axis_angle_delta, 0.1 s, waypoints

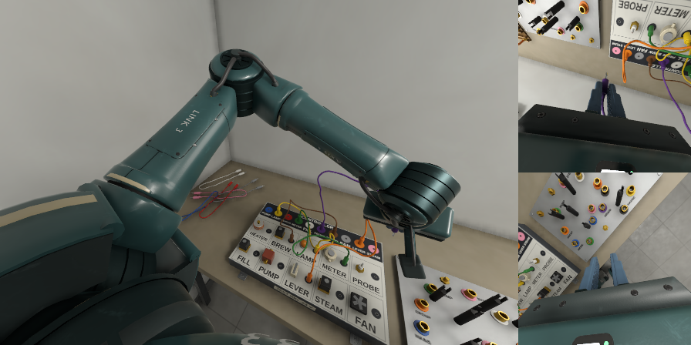R 349 -229 187, 24 -10 -97, -40 -92 0, 22. L 477 -13 230, 61 -13 -78, -3 98 -19, 11. Base. Head 40 34. Camera 97 57 536, 63 53 -56, 64 -76 0

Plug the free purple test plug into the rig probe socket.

right position: 0.1 -0.1 0.0
left position: -1.6 -2.7 -6.0; rotation: 0.65 -0.11 -0.75 15.8; gripper: 0.0
base: 0.0 0.0 0.1
head: -0.2 0.0
